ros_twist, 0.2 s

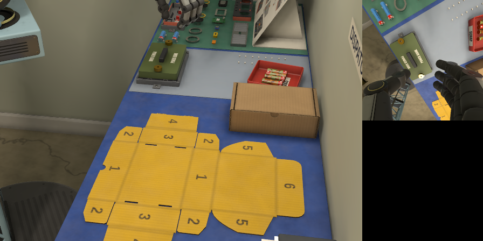R 593 -34 1018, 0 -1 -100, 46 -89 1, 60, tips 0 -42 176, 30 40 178, 0 41 178, -30 40 178. Base. Camera 18 -1348 1610, 34 75 -57, 91 -41 0

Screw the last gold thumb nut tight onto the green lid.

twist: {linear: {x: 0.062, y: 0.030, z: 0.055}, angular: {x: -0.01, y: 0.00, z: 1.30}}
gripper: {position: 0.061}
thumb: {thumb_x: 0.000, thumb_y: 0.000, thumb_z: 0.000}
index: {index_x: 0.000, index_y: 0.000, index_z: 0.000}
middle: {middle_x: 0.000, middle_y: 0.000, middle_z: 0.000}
ring: {ring_x: 0.000, ring_y: 0.000, ring_z: 0.000}
cmd_vel: {linear: {x: 0.000, y: 0.000}, angular: {z: 0.00}}
